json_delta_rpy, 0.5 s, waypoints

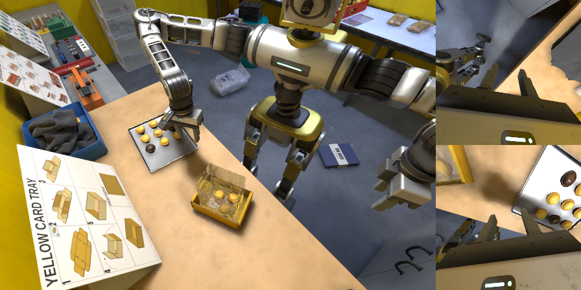R 363 -207 134, 0 0 -100, 30 -95 0, 52. L 287 341 212, 0 0 -100, 99 16 0, 44. Base. Camera 669 180 689, -47 -40 -79, -60 80 -4

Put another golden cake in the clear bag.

{"right": {"position": {"x": -42.0, "y": -115.0, "z": -59.5}, "rotation": {"roll": 0.1, "pitch": 0.1, "yaw": 5.9}}, "left": {"position": {"x": 0.0, "y": 0.1, "z": 0.0}, "rotation": {"roll": 0.1, "pitch": 0.0, "yaw": 0.0}}}
